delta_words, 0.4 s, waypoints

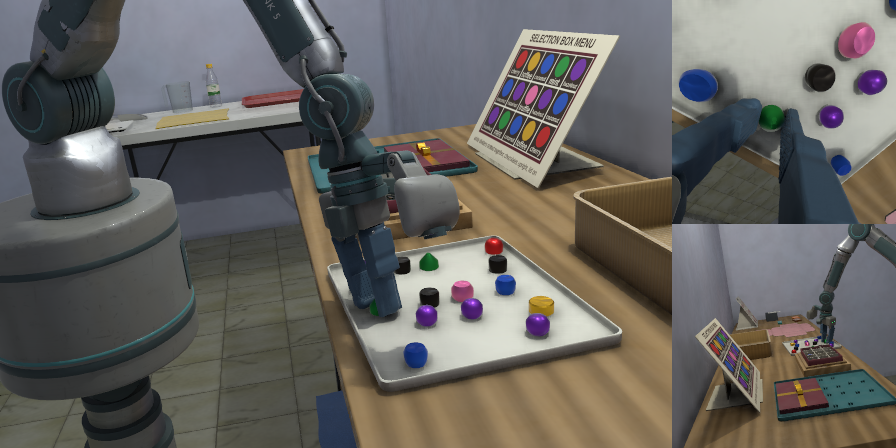R 23 356 691, 14 98 -17, 60 -22 -77, 26. Base. Camera 376, -4 33 94, 99 11 0

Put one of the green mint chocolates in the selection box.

R up 10 tipaway 0 close 4 B500500500
